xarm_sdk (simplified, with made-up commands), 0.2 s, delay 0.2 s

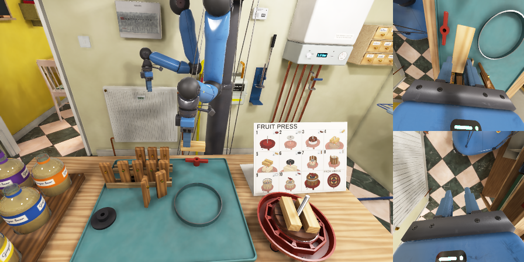R 284 -267 183, 0 0 -100, 0 100 0, 30. L 273 404 185, 1 -1 -100, 42 91 -1, 31. Base. Camera 507 968 617, -37 -76 -53, -91 41 5
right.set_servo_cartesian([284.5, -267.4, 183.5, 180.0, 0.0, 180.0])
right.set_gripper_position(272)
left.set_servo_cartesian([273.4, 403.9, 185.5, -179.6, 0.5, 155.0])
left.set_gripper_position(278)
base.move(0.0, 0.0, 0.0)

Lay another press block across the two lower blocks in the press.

right.set_servo_cartesian([284.5, -267.1, 183.5, 180.0, 0.0, 180.0])
left.set_servo_cartesian([240.4, 514.5, 188.0, -180.3, -0.1, 153.1])
left.set_gripper_position(1)
base.move(-0.1, 0.1, 0.0)
